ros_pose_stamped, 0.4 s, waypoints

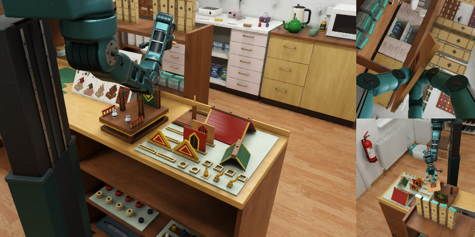R 158 680 1238, -6 96 -26, 20 27 94, 2, tips 0 -14 153, 6 4 151, -6 4 150. Base. Camera 368 -715 1627, -9 86 -50, 99 11 2
pose: {position: {x: 0.1580, y: 0.6801, z: 1.2385}, orientation: {x: -0.059, y: -0.792, z: -0.602, w: 0.085}}
gripper: {position: 0.0024}
thumb: {thumb_x: 0.0000, thumb_y: -0.0138, thumb_z: 0.1525}
index: {index_x: 0.0063, index_y: 0.0036, index_z: 0.1506}
middle: {middle_x: -0.0064, middle_y: 0.0037, middle_z: 0.1502}
base: {forward: 0.0000, left: 0.0000, turn_left: 0.000}

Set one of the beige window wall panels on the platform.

pose: {position: {x: 0.1760, y: 0.6701, z: 1.2158}, orientation: {x: -0.321, y: -0.783, z: -0.520, w: 0.119}}
gripper: {position: 0.0000}
thumb: {thumb_x: 0.0000, thumb_y: -0.0017, thumb_z: 0.1466}
index: {index_x: -0.0054, index_y: -0.0032, index_z: 0.1429}
middle: {middle_x: 0.0045, middle_y: -0.0026, middle_z: 0.1430}
